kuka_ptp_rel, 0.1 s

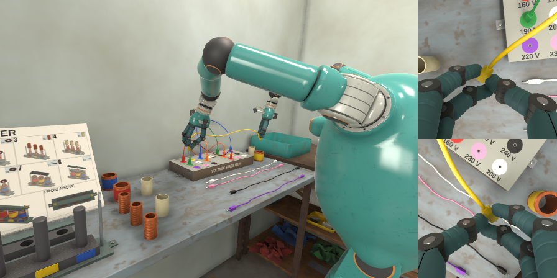R joints 113 61 -111 92 112 -55 96, 543 -198 181, 17 14 -98, 61 -79 -1, 0, tips 0 -8 143, 12 13 146, -12 -2 143. L joints 109 59 -106 90 -89 63 -48, 582 248 176, 30 13 -94, -16 -97 -18, 0, tips 0 6 144, 12 -14 147, -12 0 143. Torso joints 482. Base. Camera -166 860 411, 71 -67 -21, -68 -73 5

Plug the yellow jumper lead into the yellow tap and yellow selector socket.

R: PTP_REL {A1 -1.88, A2 -0.85, A3 1.75, A4 -3.27, A5 2.58, A6 0.64, A7 -1.03}
L: PTP_REL {A1 -0.91, A2 -1.76, A3 1.00, A4 -2.95, A5 0.15, A6 -1.54, A7 2.61}
